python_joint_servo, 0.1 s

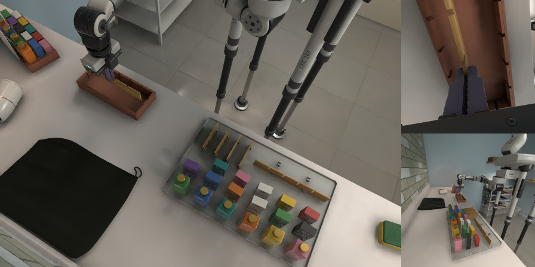R joints 85 95 -84 105 -84 95 -80, 653 -260 101, -1 0 -100, -98 -18 1, 2. Torso joints 632. Base. Camera 940 339 901, -37 -28 -89, -67 74 5
arm.servo_j([1.483, 1.650, -1.472, 1.836, -1.463, 1.652, -1.390])
arm.gripper.move(0.002)
torso.move(0.632)
base.move(0.000, 0.000, 0.000)

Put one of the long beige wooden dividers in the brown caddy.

arm.servo_j([1.485, 1.632, -1.497, 1.841, -1.493, 1.630, -1.390])
arm.gripper.move(0.000)
